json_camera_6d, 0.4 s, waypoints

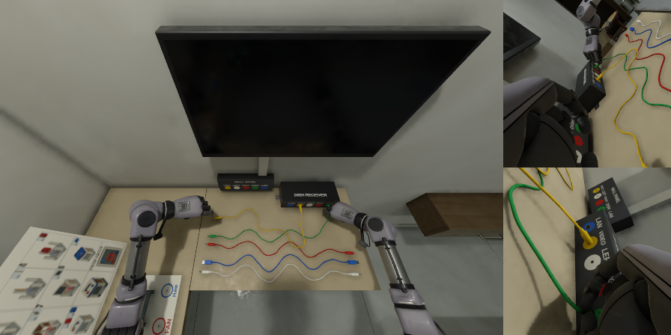R 373 210 803, -1 7 100, -91 -41 2, 0, tips 14 38 108, 21 51 110, 5 45 62, -12 43 56, -28 40 51. L -190 183 685, 27 27 93, -95 24 20, 10, tips 16 -29 108, 22 -64 109, 5 -43 74, -11 -40 66, -27 -38 59. Base. Head 0 55. Camera 808, 0 -57 -82
{"right": {"position": [0.373, 0.210, 0.803], "rotation": [-0.415, 0.907, -0.071, -0.910, -0.414, 0.020], "gripper": 0.000, "thumb": [0.014, 0.038, 0.108], "index": [0.021, 0.051, 0.110], "middle": [0.005, 0.045, 0.062], "ring": [-0.012, 0.043, 0.056], "little": [-0.028, 0.040, 0.051]}, "left": {"position": [-0.190, 0.183, 0.685], "rotation": [0.167, 0.933, -0.319, -0.949, 0.239, 0.203], "gripper": 0.010, "thumb": [0.016, -0.029, 0.108], "index": [0.022, -0.064, 0.109], "middle": [0.005, -0.043, 0.074], "ring": [-0.011, -0.040, 0.066], "little": [-0.027, -0.038, 0.059]}, "base": [0.000, 0.000, 0.000], "head": [-0.001, 0.959]}

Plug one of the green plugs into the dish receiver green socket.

{"right": {"position": [0.372, 0.196, 0.806], "rotation": [-0.414, 0.909, -0.052, -0.910, -0.414, 0.012], "gripper": 0.000, "thumb": [0.017, 0.048, 0.103], "index": [0.020, 0.043, 0.104], "middle": [0.005, 0.045, 0.063], "ring": [-0.012, 0.042, 0.056], "little": [-0.027, 0.040, 0.051]}, "left": {"position": [-0.190, 0.179, 0.686], "rotation": [0.167, 0.934, -0.317, -0.949, 0.239, 0.204], "gripper": 0.010, "thumb": [0.016, -0.029, 0.108], "index": [0.022, -0.064, 0.109], "middle": [0.005, -0.043, 0.075], "ring": [-0.011, -0.040, 0.066], "little": [-0.027, -0.038, 0.060]}, "base": [0.000, 0.000, 0.000], "head": [-0.002, 0.959]}
